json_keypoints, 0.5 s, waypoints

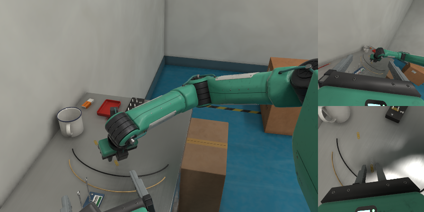R 622 -300 32, 22 -40 -89, -88 -48 0, 28. L 567 80 329, 36 -91 -19, -91 -39 12, 110. Camera 457 423 759, 2 -81 -59, -100 -3 0
{"right": {"points": [596.1, -252.3, 139.5, 643.5, -288.1, 32.4, 601.0, -311.4, 32.4]}, "left": {"points": [523.2, 190.0, 351.3, 507.2, 55.3, 336.6, 626.0, 105.6, 320.8]}}

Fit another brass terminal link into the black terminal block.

{"right": {"points": [595.9, -252.3, 125.7, 639.7, -290.1, 18.7, 604.2, -309.5, 18.7]}, "left": {"points": [523.2, 189.8, 351.3, 507.2, 55.1, 336.5, 626.0, 105.4, 320.9]}}
